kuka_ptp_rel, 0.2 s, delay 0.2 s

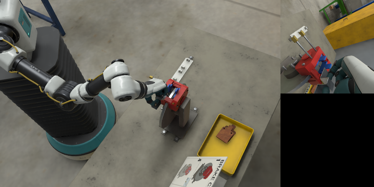R joints 55 33 76 47 -91 -59, 627 -435 1068, 32 -24 -92, 65 76 3, 5, tips 18 32 106, 19 60 108, 7 45 63, -10 43 56, -22 42 51. Torso joints 346. Base. Camera 605 -937 1950, -5 53 -85, 99 -10 -13

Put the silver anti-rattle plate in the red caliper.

PTP_REL {A1 2.13, A2 -3.58, A3 -5.25, A4 -3.67, A5 2.56, A6 -1.80}
GRIP(0.0)
